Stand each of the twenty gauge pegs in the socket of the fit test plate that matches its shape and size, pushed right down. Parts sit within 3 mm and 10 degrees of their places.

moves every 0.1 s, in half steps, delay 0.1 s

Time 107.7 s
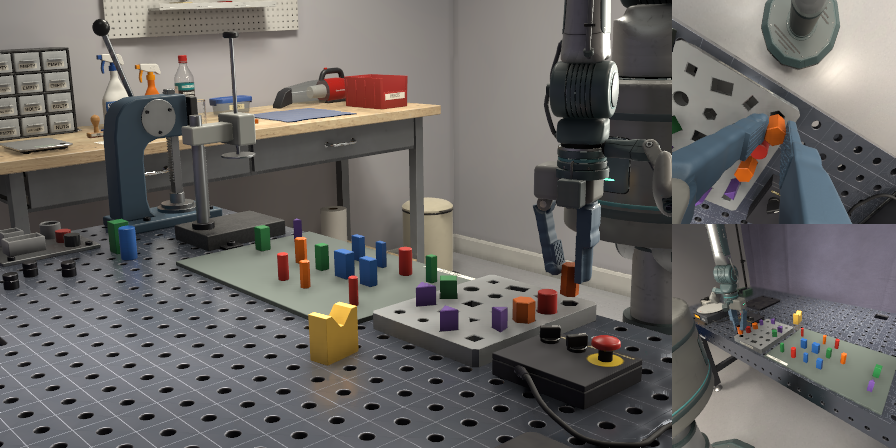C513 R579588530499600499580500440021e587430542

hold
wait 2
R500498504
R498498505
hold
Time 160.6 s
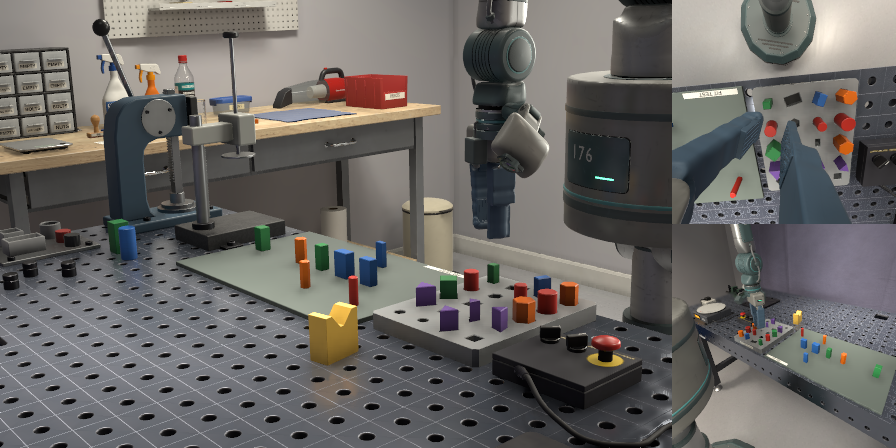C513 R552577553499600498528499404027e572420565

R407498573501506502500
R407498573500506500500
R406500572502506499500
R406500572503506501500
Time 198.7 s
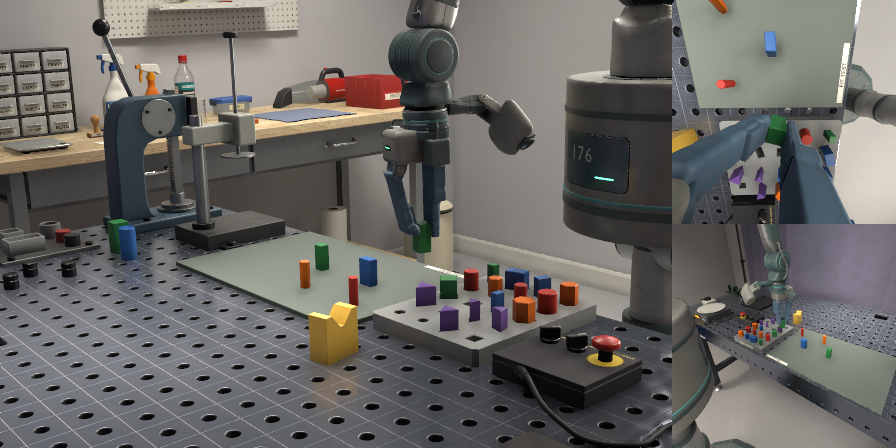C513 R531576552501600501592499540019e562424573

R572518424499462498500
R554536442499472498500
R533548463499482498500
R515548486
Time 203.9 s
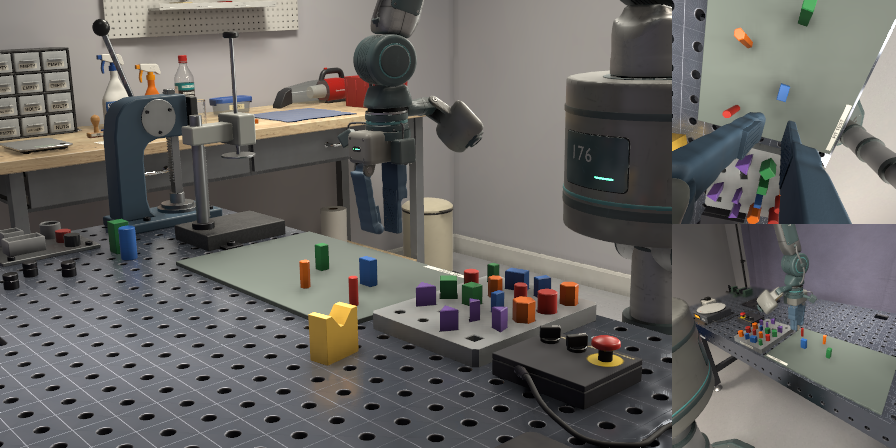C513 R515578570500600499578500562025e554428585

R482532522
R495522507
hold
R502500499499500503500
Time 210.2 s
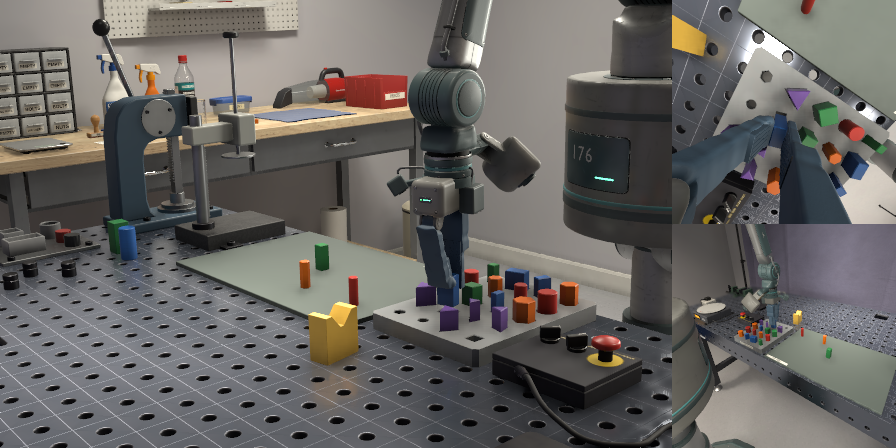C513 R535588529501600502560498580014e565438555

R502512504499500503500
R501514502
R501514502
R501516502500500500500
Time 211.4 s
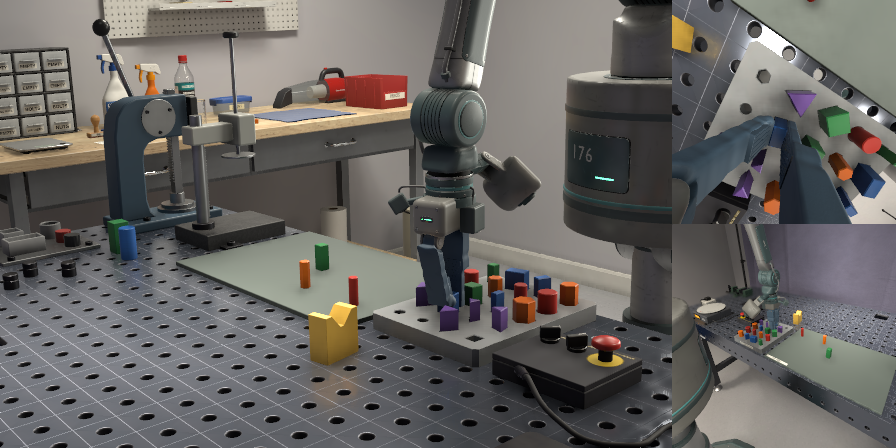C513 R535595529500600501560499580014e563443554

R500500504500500500500
hold
R502494504
R504492503
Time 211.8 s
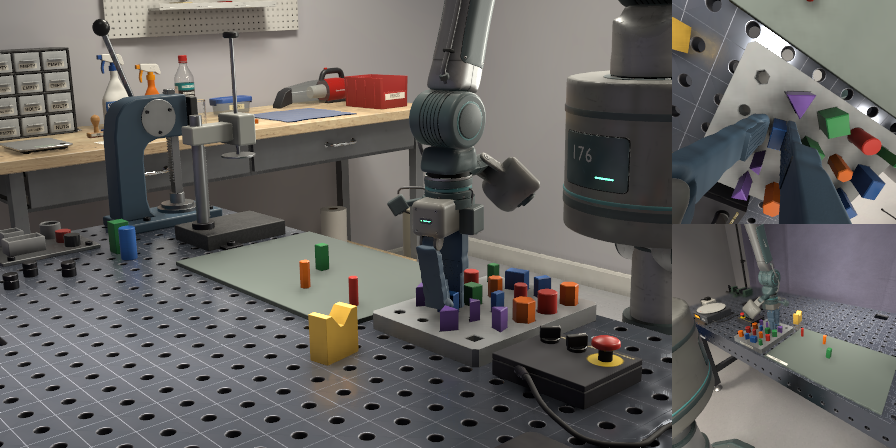C513 R534595530501600501560498580020e563443554

R504482503
R502466504
R502448504
R502434504
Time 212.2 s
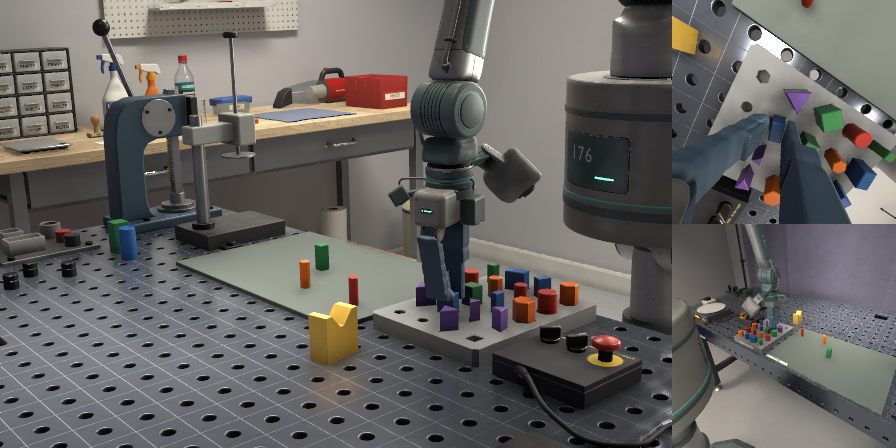C513 R535591530500600501560499580020e564441555

R492432506500506500503
R477444516500518500500
R462464528500528500500
R452478533500534500500
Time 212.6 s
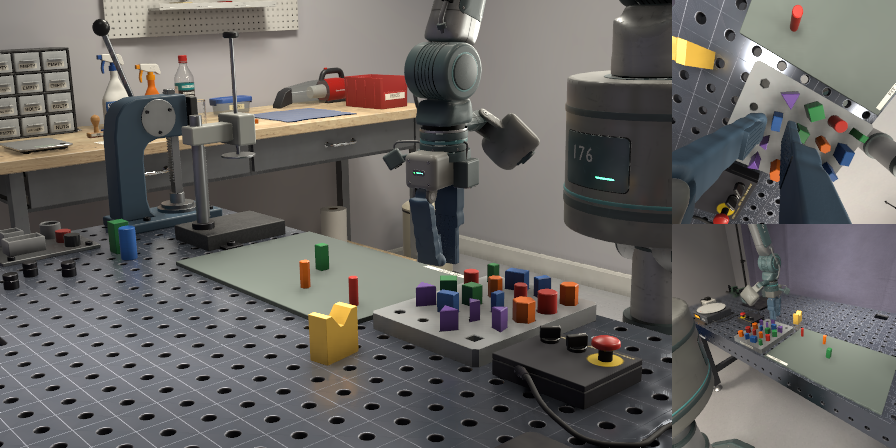C513 R531578533500600501568499573023e566430561

R449488537498538501500
R447492538498540501500
R447496538498538501500
R446498536499538503500
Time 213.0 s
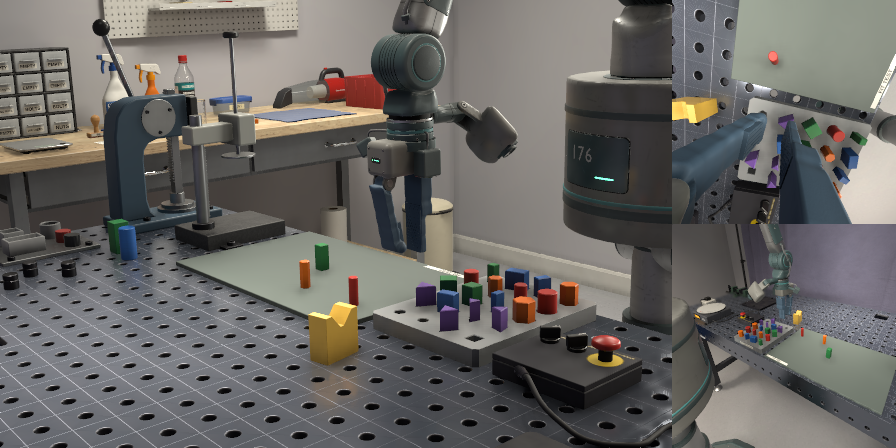C513 R521577539501600500583499555023e562430566

R448502535501538502500
R448504535501538502500
R450514534499538503500
R456524533499536503500
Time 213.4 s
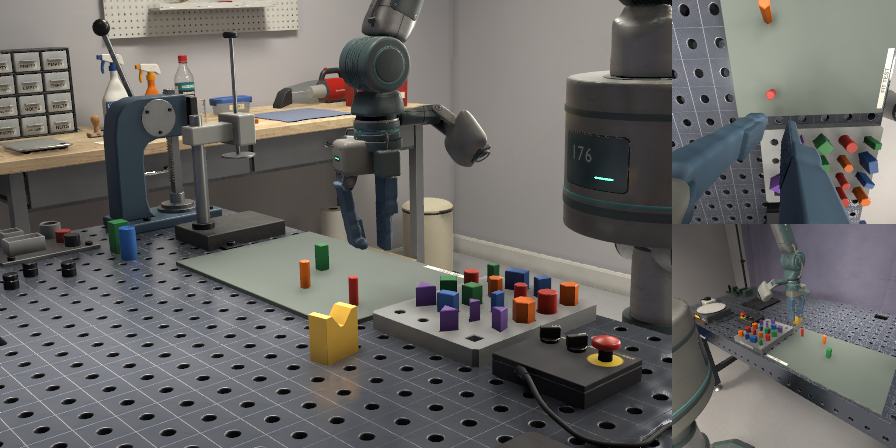C513 R510578546500600500595500531023e557433571

R468530525499528503500
R481528516
R492520506500504500500
R499510503
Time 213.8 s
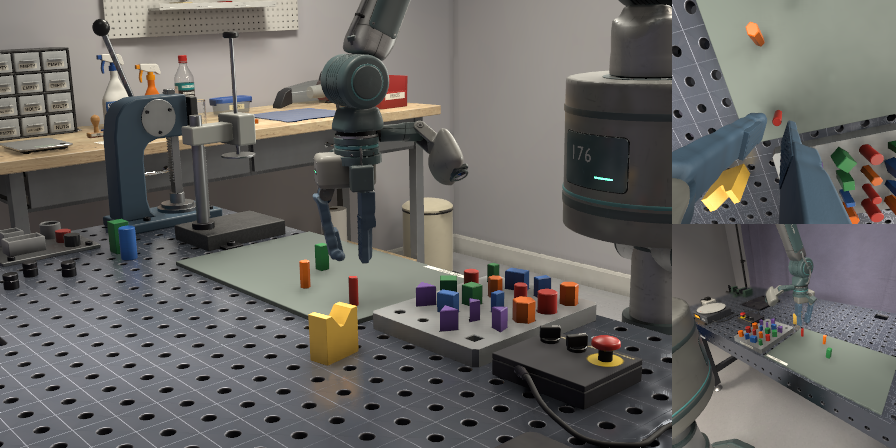C513 R504584550499600500599501515023e552439574

hold
hold
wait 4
R504496498
hold
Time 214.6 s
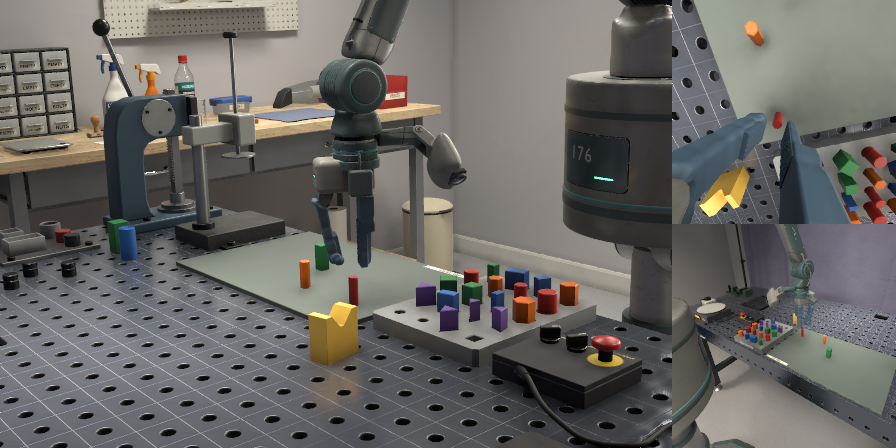C513 R504585550500600500599501515023e551441574

hold
hold
R503510501
R503520501
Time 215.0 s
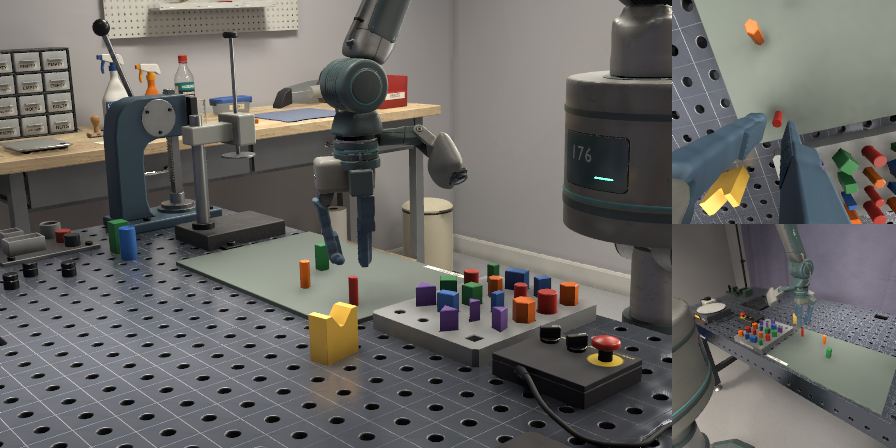C513 R504585550500600500599501515023e551441574

R503532501
R501536502
R501532502
R501522502
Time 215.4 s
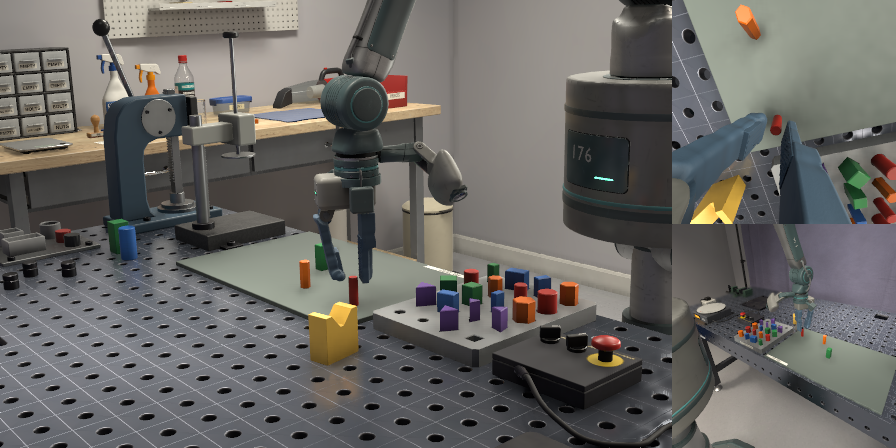C513 R504592550500600500599500515023e549445573

R498510501
R498504501
hold
hold
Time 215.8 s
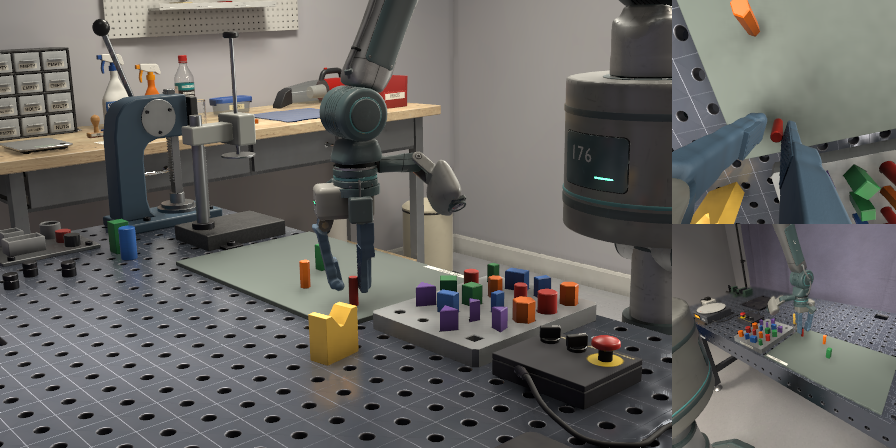C513 R503594550500600500599500515023e548449573

R503496501500500500477
hold
hold
hold
hold
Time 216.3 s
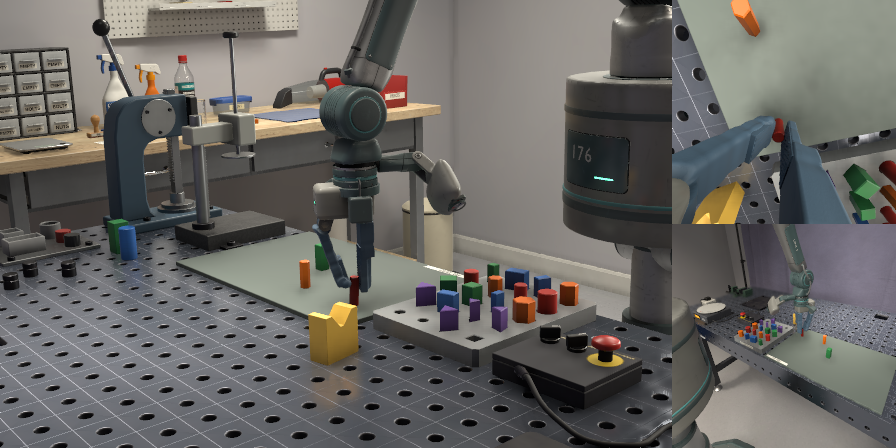C513 R503594550500600500599500515013e548448573

hold
R501496502
R501482502
R500466500
R502448499
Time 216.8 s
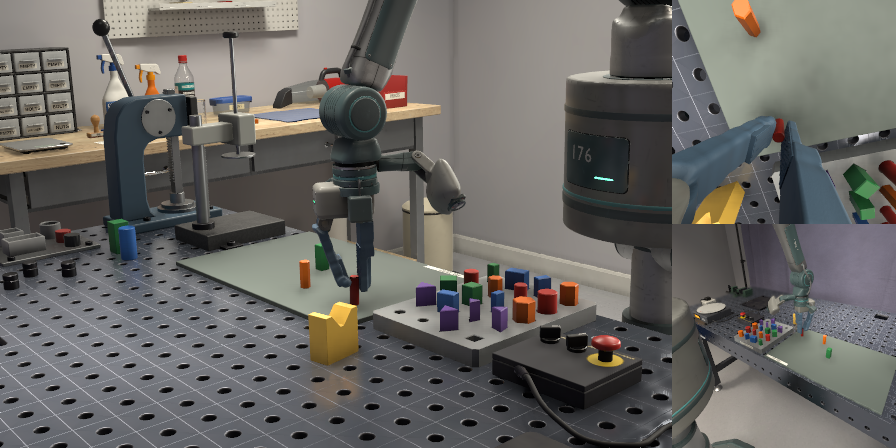C513 R503593550500600500599500515012e548448573

R505440497500502500500
R516434483500512500500
R529436463500524500500
R545452442501532497500
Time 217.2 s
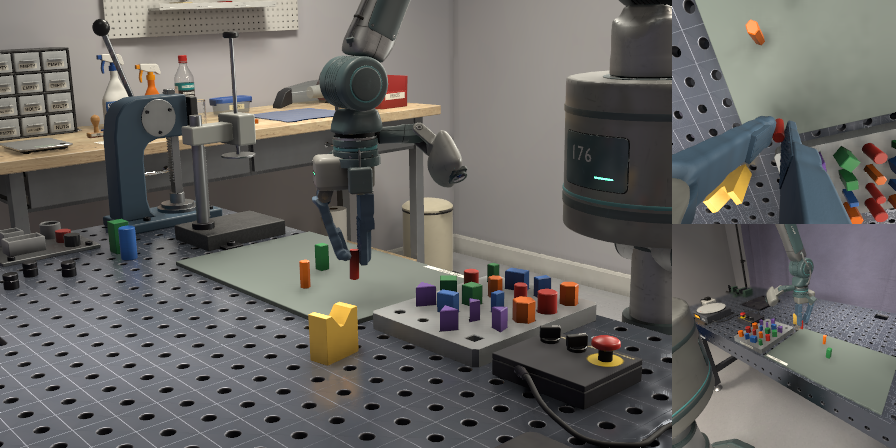C513 R504582549499600499599501512012e552439573

R555474430501534497500
R559492426500534496500
R559498426498534496500
R557508427496536497500
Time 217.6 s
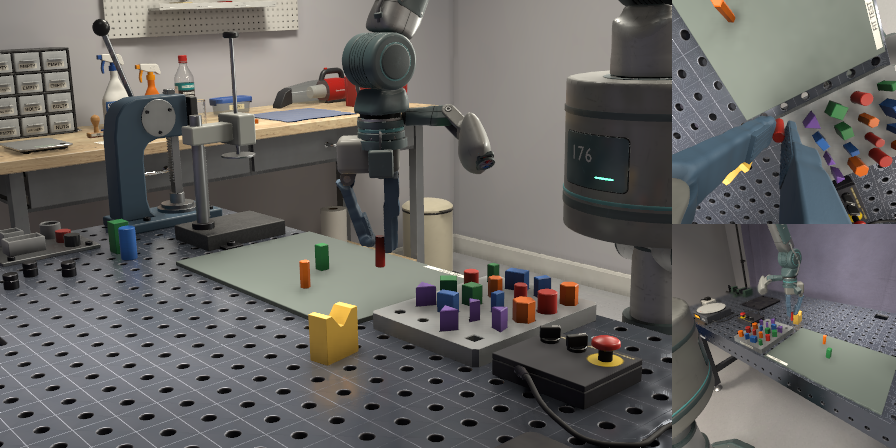C513 R514576535501600500599499488012e560434566

R554520433497534499500
R539536449497524499500
R527548469497514499500
R512546487
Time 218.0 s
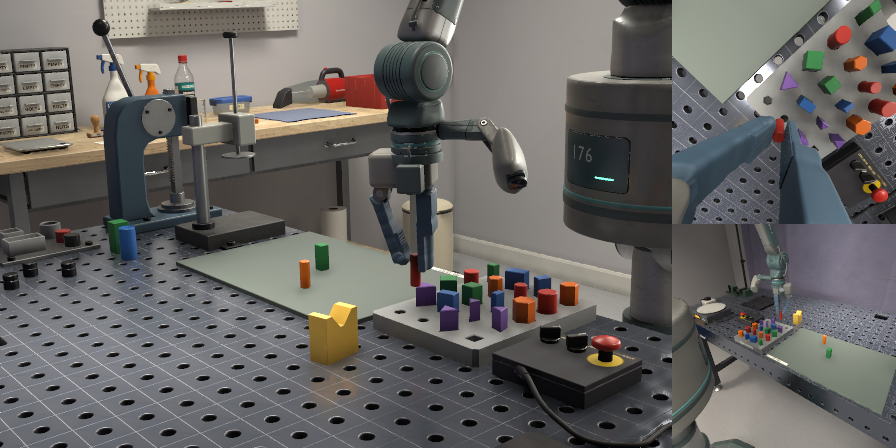C513 R525582521502600499594498465012e564439555

R504532500
R502514504500500500500
hold
hold
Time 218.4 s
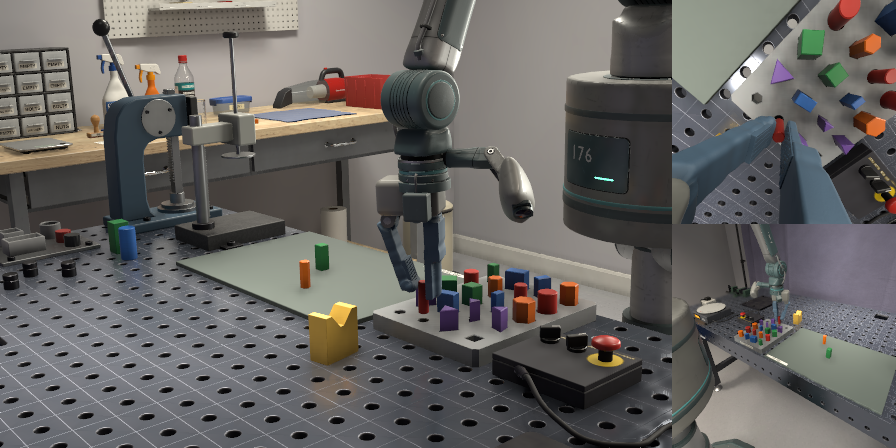C513 R526588520502600498593497464012e563443554

hold
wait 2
R499498503
R498496505
R500496504
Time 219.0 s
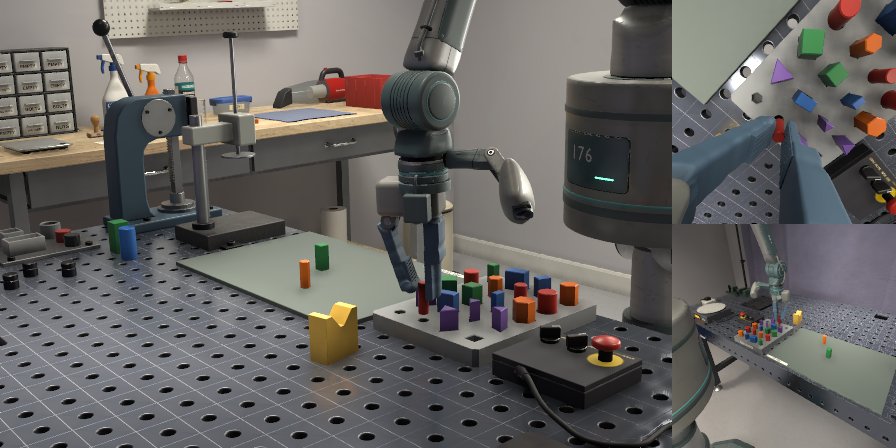C513 R526588520502600499593497464012e563443554

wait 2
R501498502
hold
R501504502
R501510502
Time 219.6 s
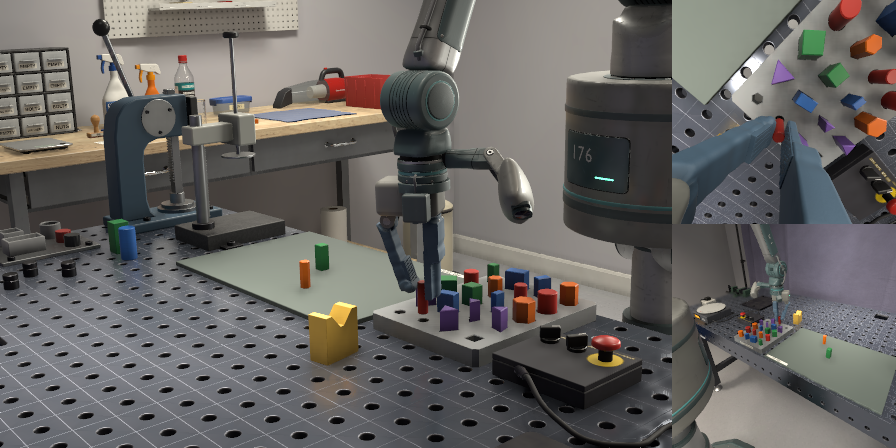C513 R526588520502600499593497464012e563443554

R501514502
R501512502
R502514504
R502516504
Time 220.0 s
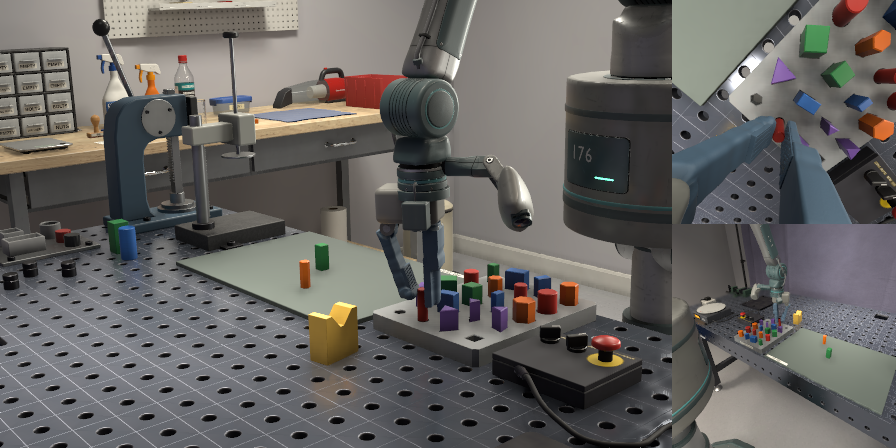C513 R526590520502600499593497464012e562445554

R501518502
R501516502
hold
R502504504
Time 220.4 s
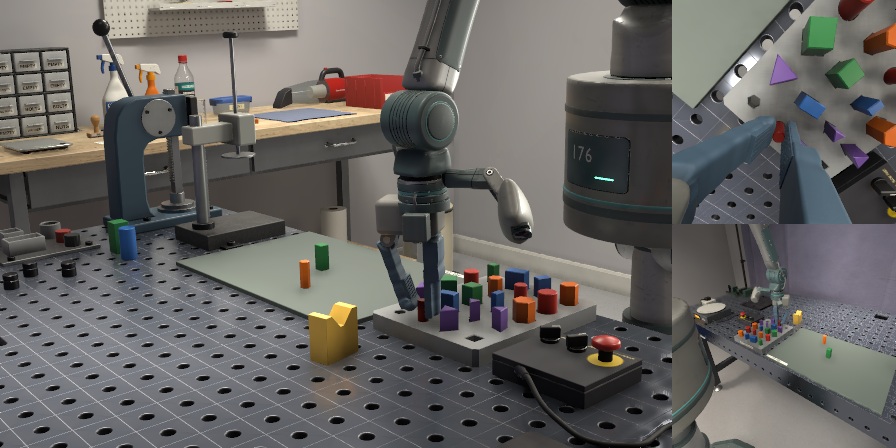C513 R526594520502600499593497464012e561448553

hold
hold
R502504504500502500510
R502504504500502500507
R502504504500500500500
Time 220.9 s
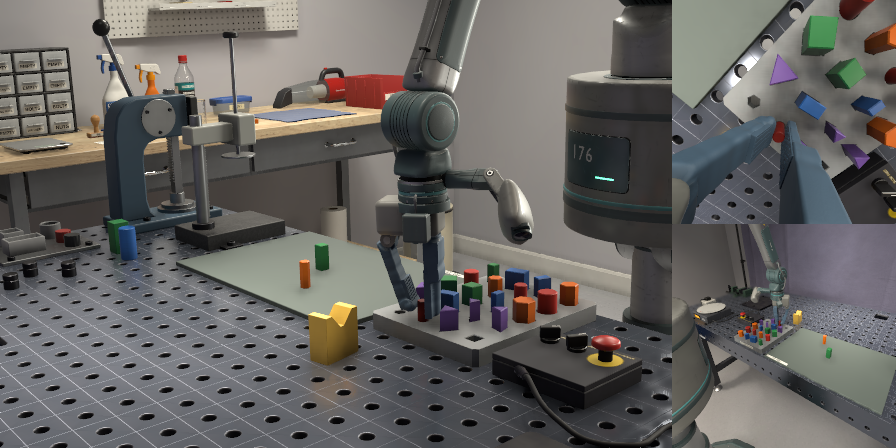C513 R526594520502600498593498464012e561448553

hold
R503492501
R504488500
R504478500
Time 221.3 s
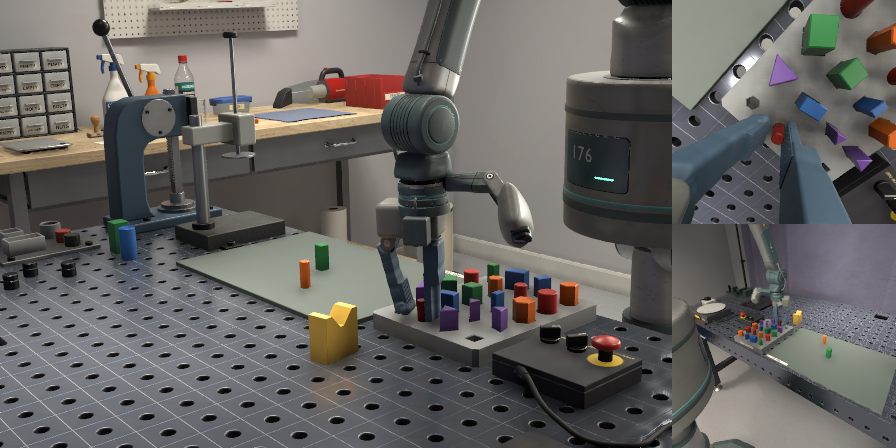C513 R526595520502600499593498464019e561449553

R504466503
R502450504
R502434504
R491432513500506500504
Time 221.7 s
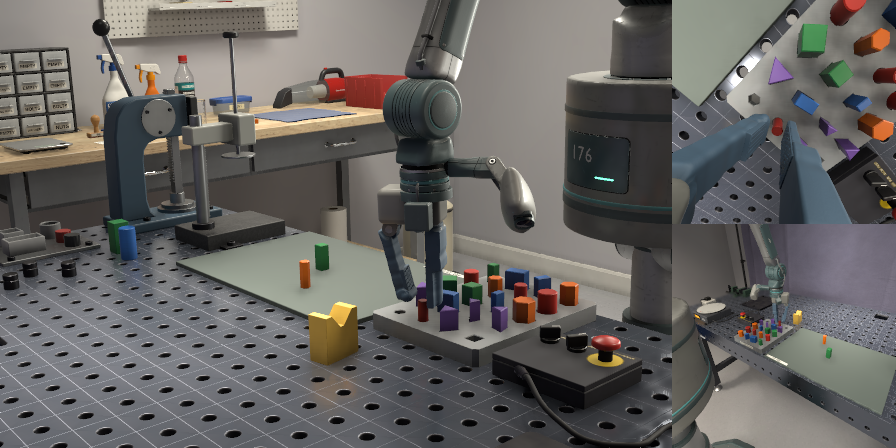C513 R526589520502600499593498464019e563443554

R474442533500518500500
R457460553500530500500
R449476564500536500500
R447490569502538499500
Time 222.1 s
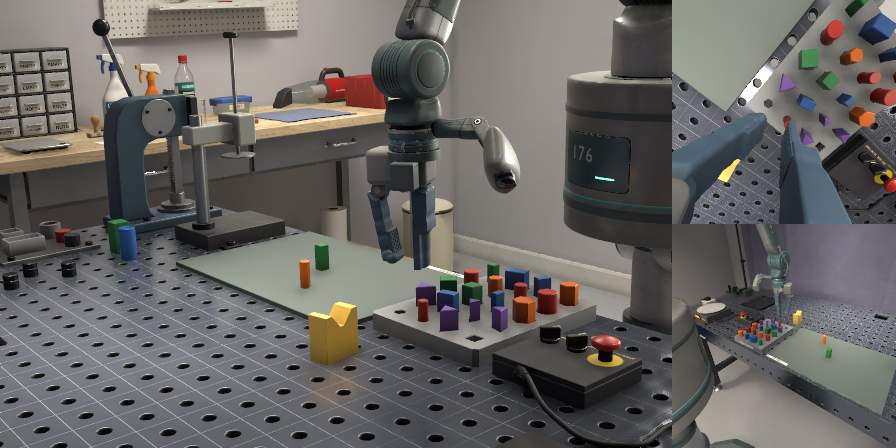C513 R521578525501600498588498453023e563435560

R446496567503540501500
R446498567501540502500
R446498567501538502500
R445496570501538502500
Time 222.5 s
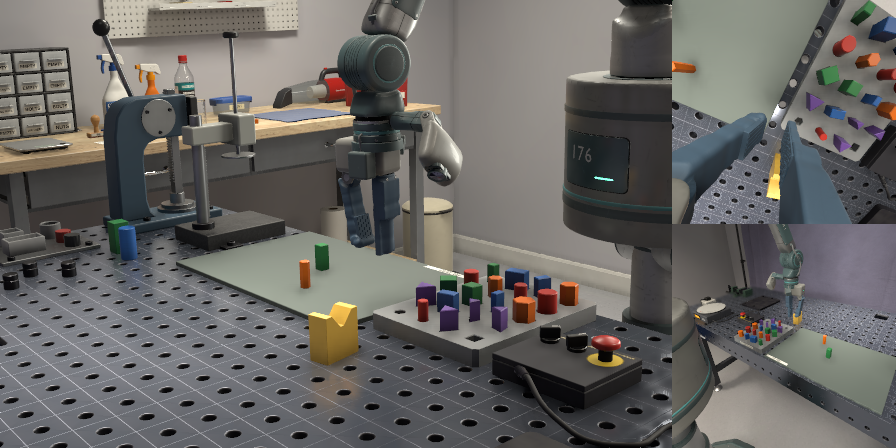C513 R510577538501600498572498431023e557435569

R445498568501538502500
R446498567501538502500
R446498567501538502500
R446500567503538501500
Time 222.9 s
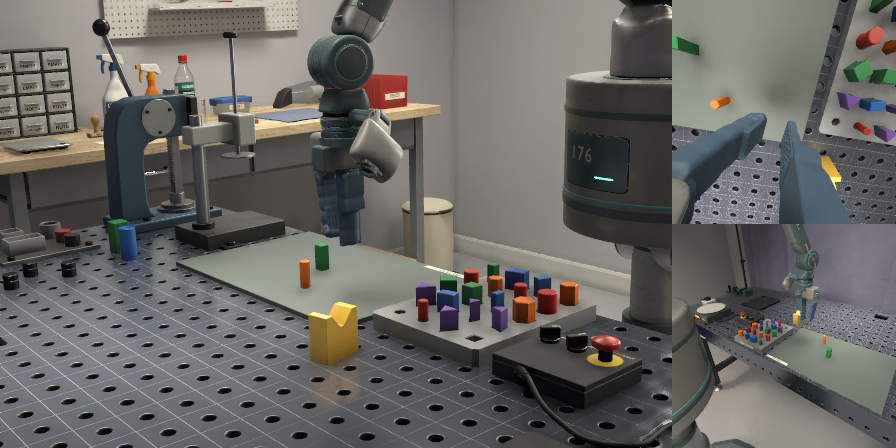C513 R497577554500600498548498412023e550437580

R446504567503538501500
R451514563501536502500
R458524555501532502500
R470530539501524502500
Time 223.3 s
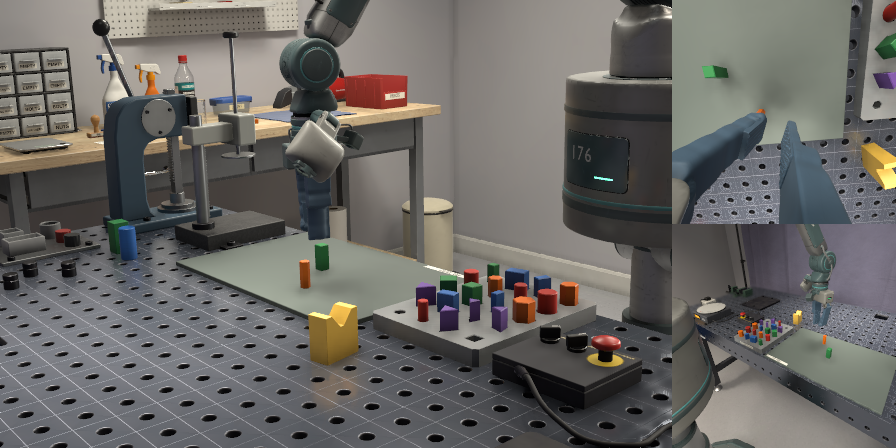C513 R486579567500600499523499403023e545443588

R484530521
R495522507
hold
hold
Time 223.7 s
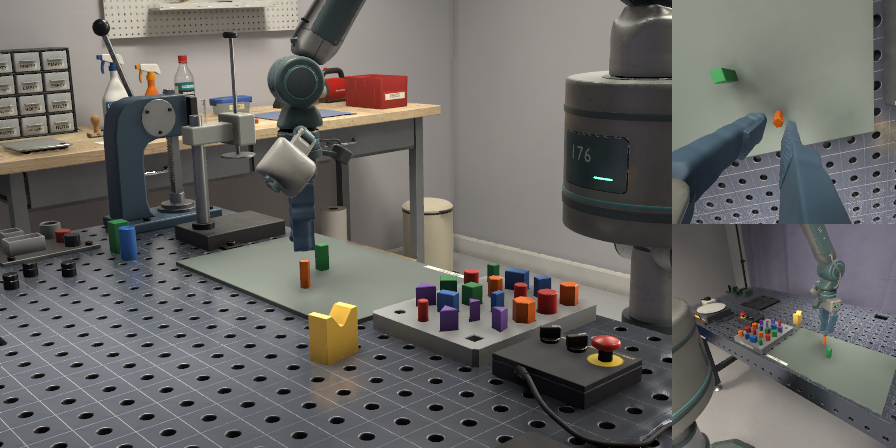C513 R483584571500600499516499401023e543447589

hold
hold
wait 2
R504498498
R505498497
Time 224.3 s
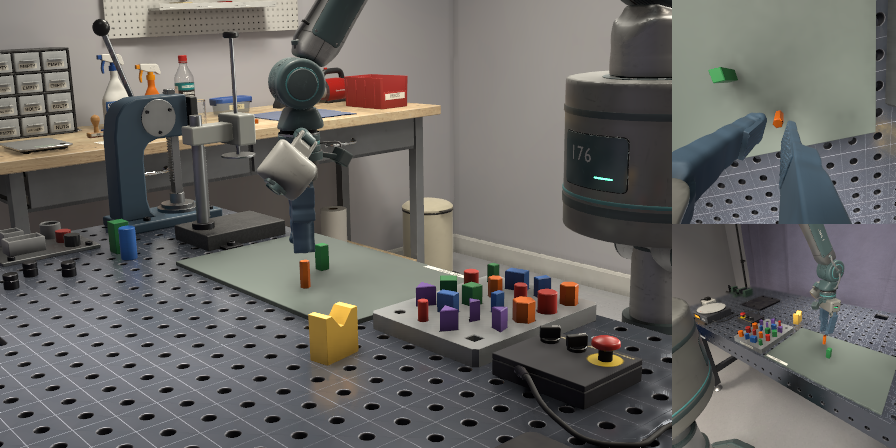C513 R483585571499600499516500401023e543447589

hold
hold
hold
R502508499
R502520499
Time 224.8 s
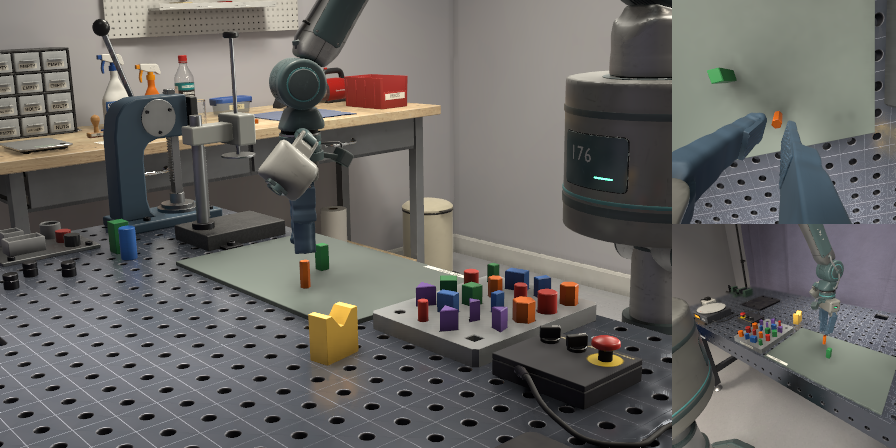C513 R483585571499600499516500401023e543447589

R502532499
R500536500
R503532501
R503522501
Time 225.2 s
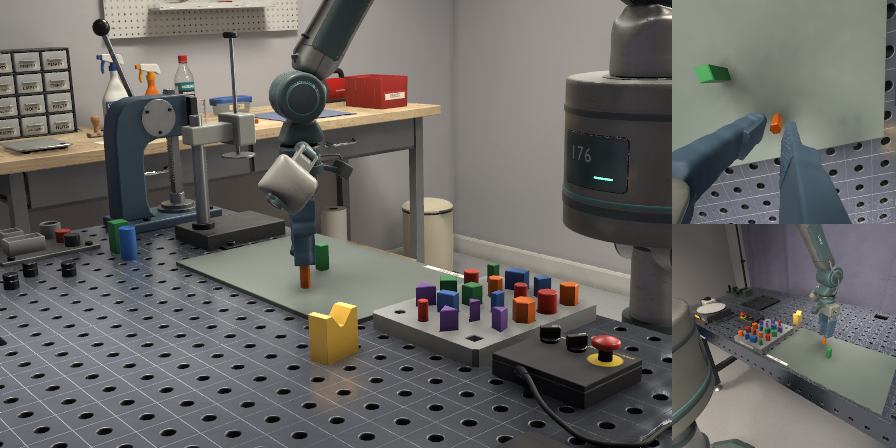C513 R483592571499600499516500401023e541453588

R501508502
R502502504
R502498504
hold
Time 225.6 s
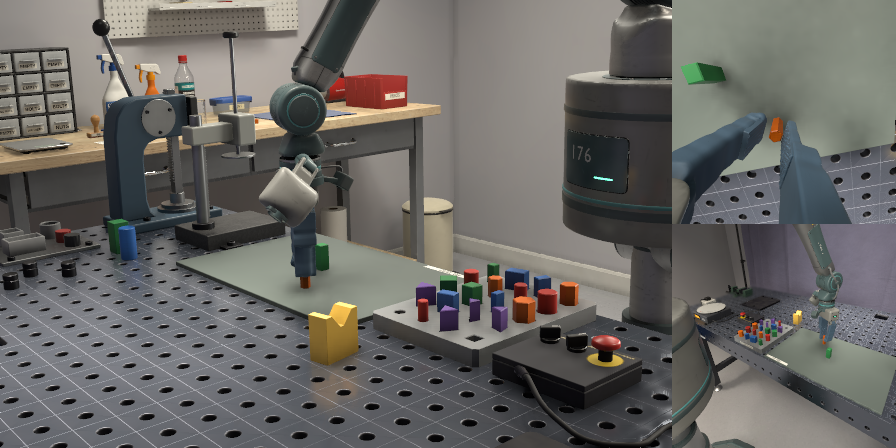C513 R483594571499600499516500401023e540455588

hold
R503496501500502500477
hold
hold
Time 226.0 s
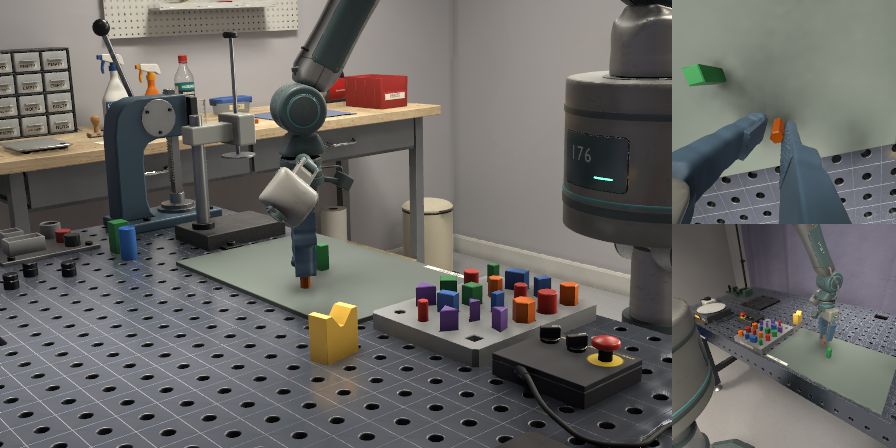C513 R483594571499600499515499401015e540455588

R502498499
R502490499
R502474499
R502456499
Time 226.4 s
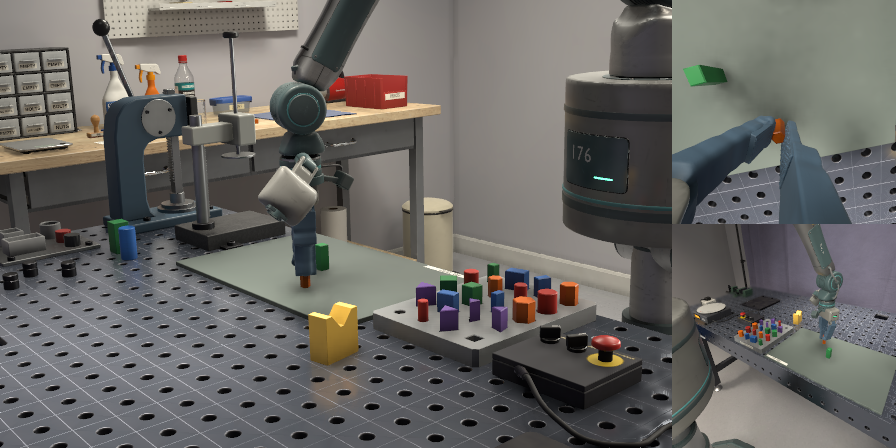C513 R483593571499600499515499401013e540454588

R503444501
R513436489500498500500
R530430467500494500500
R548440440500492500500
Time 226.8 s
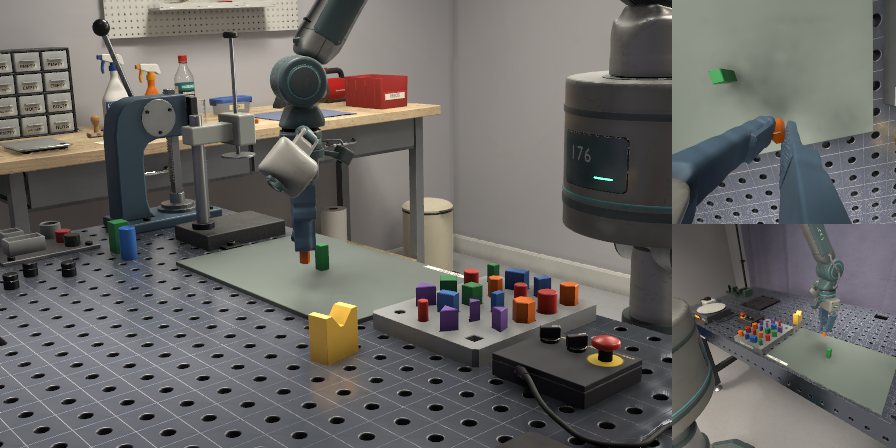C513 R484582570499600499516499401013e543446589

R563462421499490498500
R571486413499490498500
R574496411499490498500
R572498412497490499500
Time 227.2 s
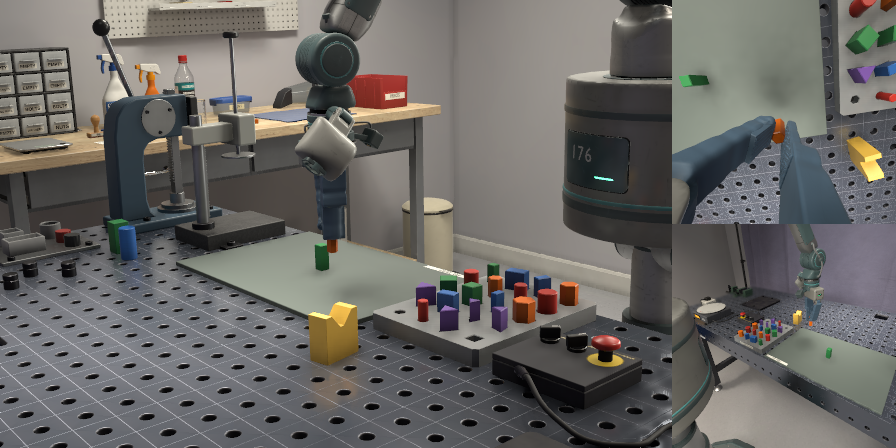C513 R496576554499600499522499403013e550437580

R572498412496490497500
R572504415496490497500
R569512419497490499500
R558528433497492499500
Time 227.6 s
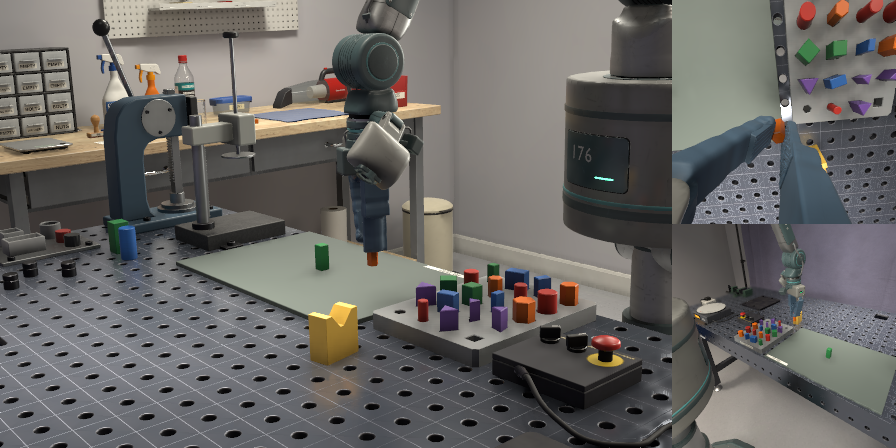C513 R511577536500600497529498404013e557435569

R538544456497494499500
R519550479
R506540495
R503522501
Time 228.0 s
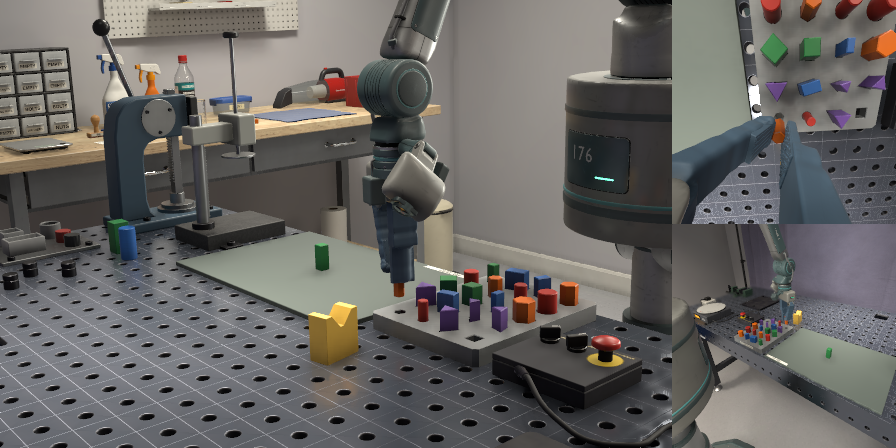C513 R518586528501600497533497406013e559440561

R504508503
hold
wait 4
R500496504
R498496505
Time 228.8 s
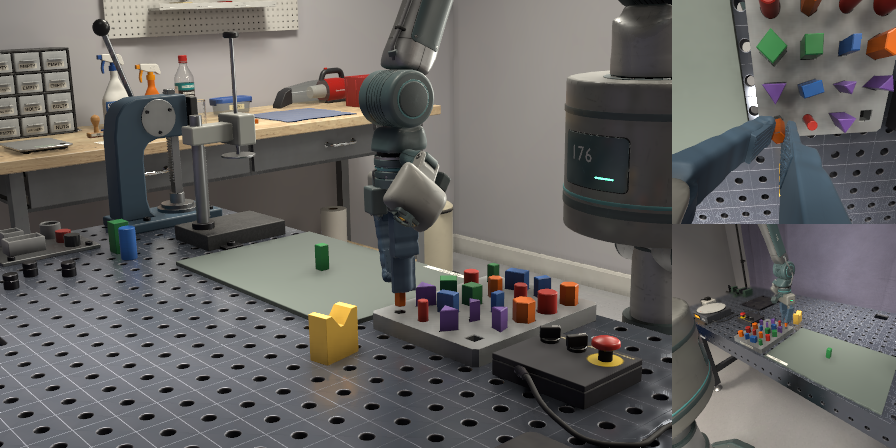C513 R518588528500600496533496406013e558443560

hold
R501498502
hold
hold
R501504502
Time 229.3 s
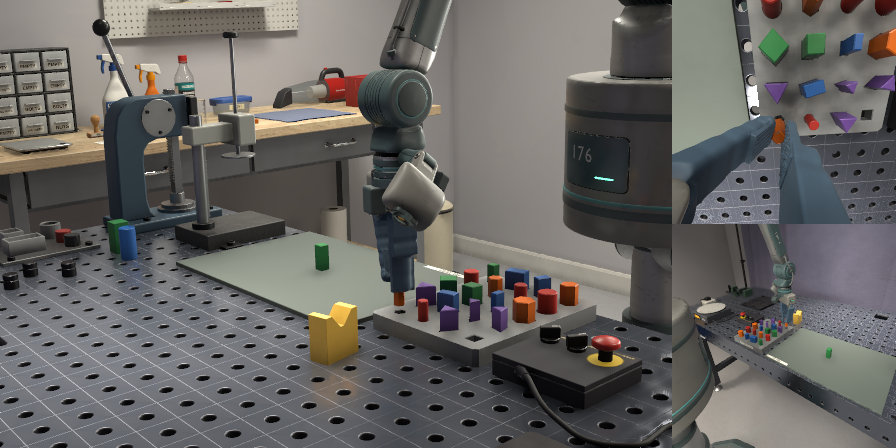C513 R518588528500600496533496406013e558443560

R503510501503500501500
R503514501
R503512501
R501514502
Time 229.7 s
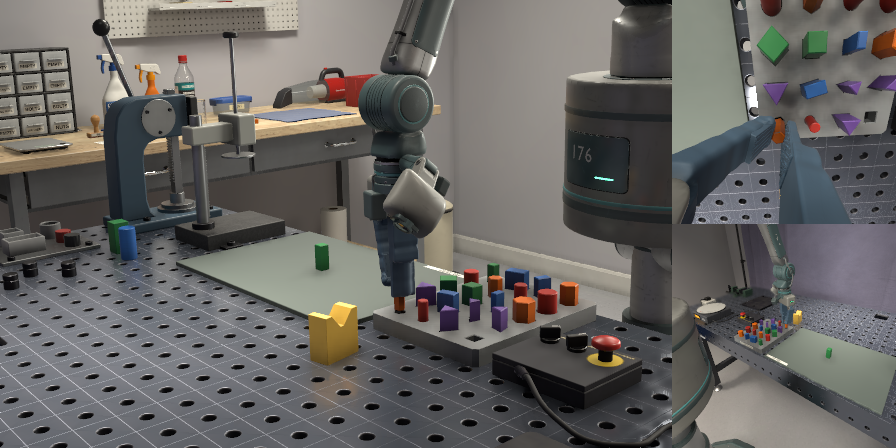C513 R518590528500600498533498405013e558444559

R501516502498500501500
R501520502
R501516502
R501510502
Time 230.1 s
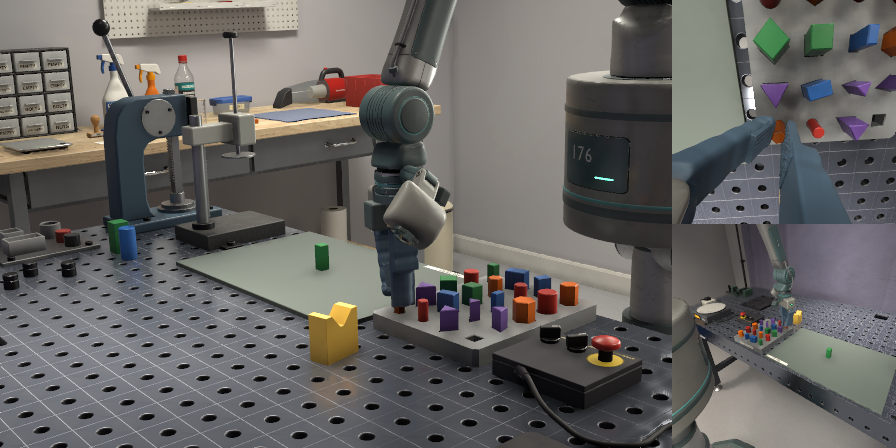C513 R518593528500600497533497406012e557447559

hold
hold
R501504502500500500510
R501504502500500500506
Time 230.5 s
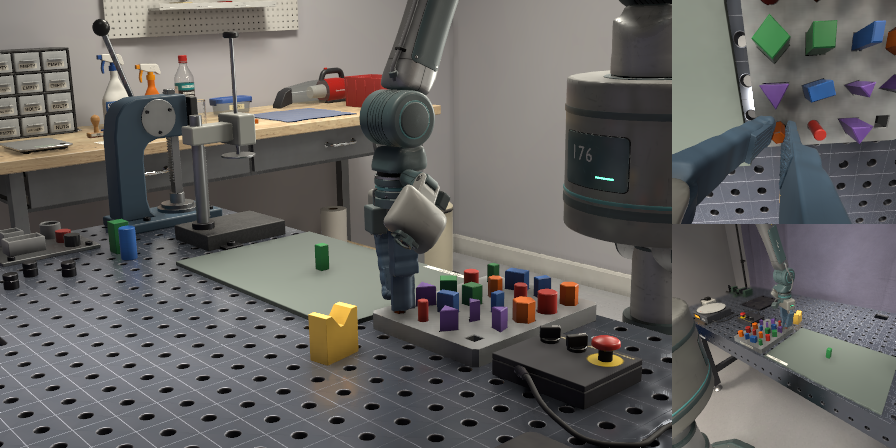C513 R518594528500600497533497406012e557448559

hold
hold
R504492503
R504488500
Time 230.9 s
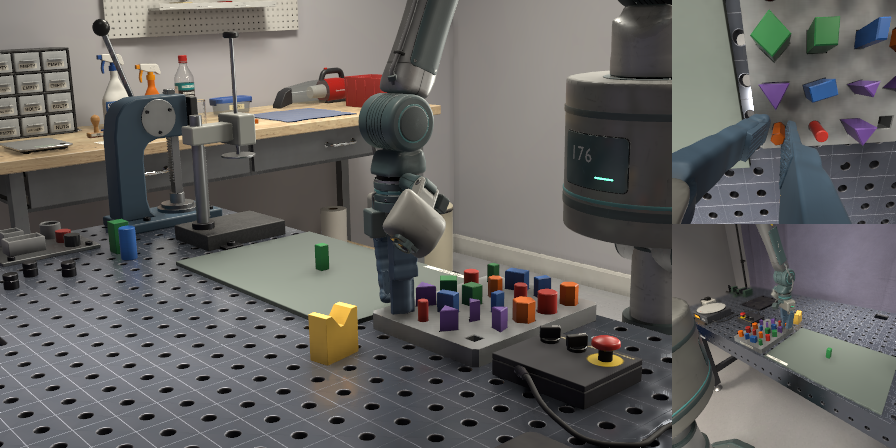C513 R517595528500600497533497406019e557449559

R504478498
R502466499
R501450502
R501436502
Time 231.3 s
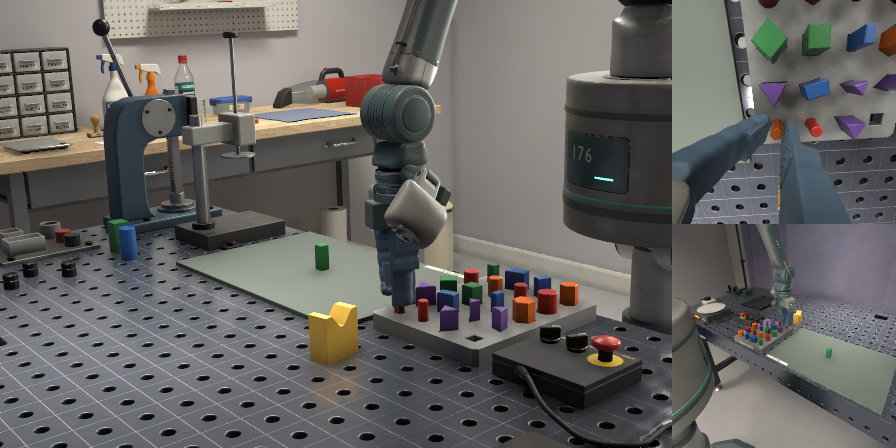C513 R518592527500600497533497405019e558446559

R494432519500498500507
R481440552500492500500
R468458583502488499500
R462478602502486499500
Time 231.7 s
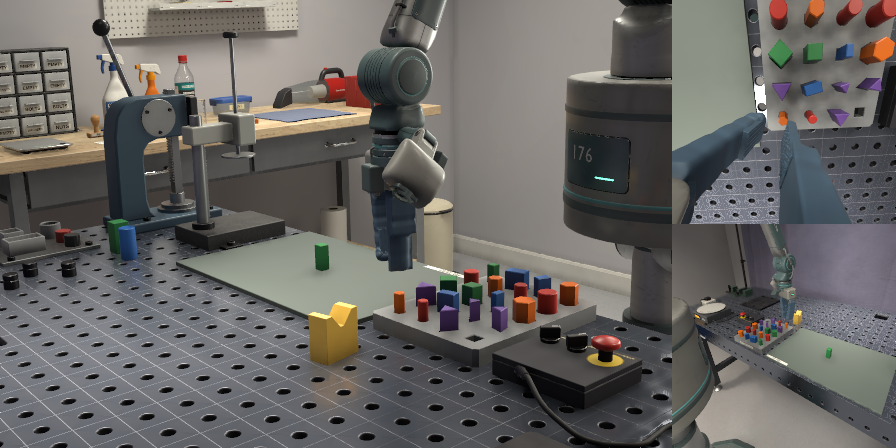C513 R516579531499600497535498406026e560436564

R460492607502486499500
R460496607502486499500
R459496606503486501500
R462498606503486501500
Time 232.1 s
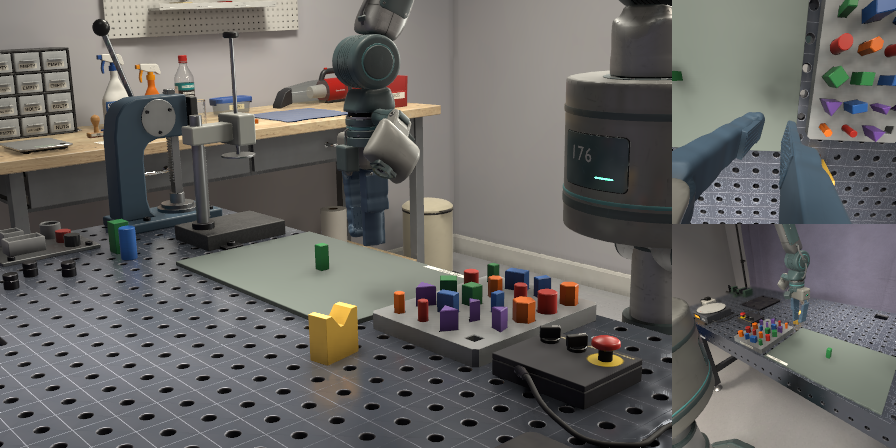C513 R508577552500600498544498410026e554433577

R462498606501486502500
R462498606501486502500
R461500605503486501500
R462506602503486501500
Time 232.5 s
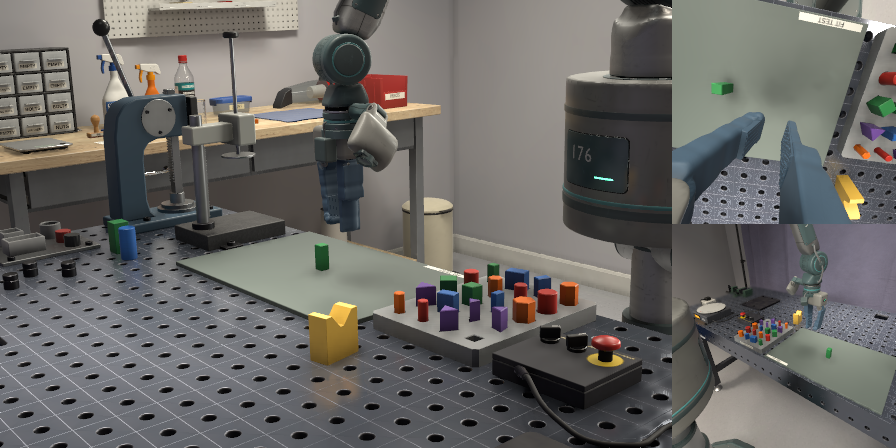C513 R499577574500600498553499415026e549432590

R466514589503488501500
R475526571503490501500
R483530547503492501500
R494530523
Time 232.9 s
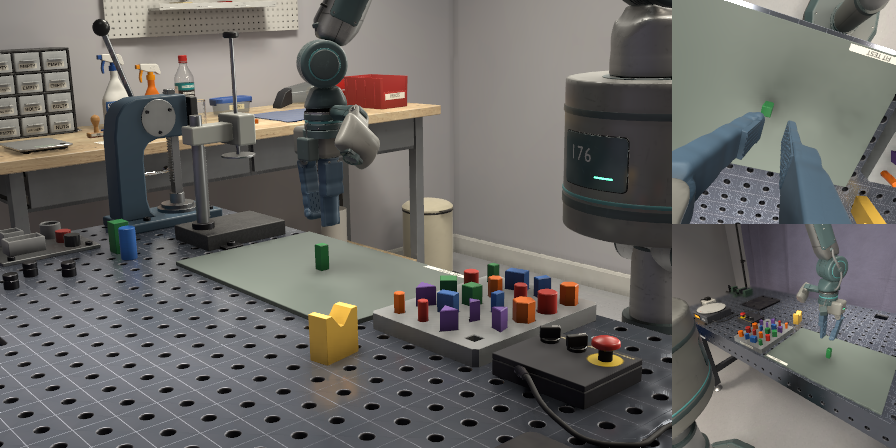C513 R491581594500600499561500421026e544438602

R497520508501500502500
hold
hold
hold
